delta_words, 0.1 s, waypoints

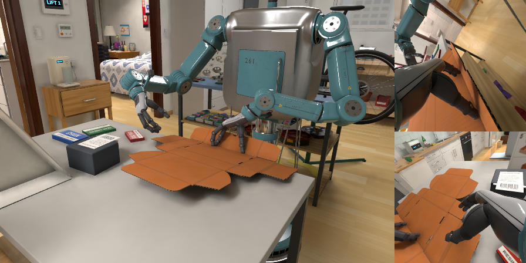R -129 314 982, 79 61 -8, -29 25 -92, 75, tips 15 2 124, 21 92 125, 4 92 125. L 121 405 962, -18 96 -23, 84 2 -54, 96, tips 15 13 123, 21 -103 125, 4 -106 125. Base. Camera 415, 0 34 94, 100 -1 0

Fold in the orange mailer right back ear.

R left 20 down 10 near 10 cw 2 tipright 7 open 8t500494500i500505500m500505500 L down 10 tipnear 8 tipleft 5t500500500i500494498m499500500 B500500500
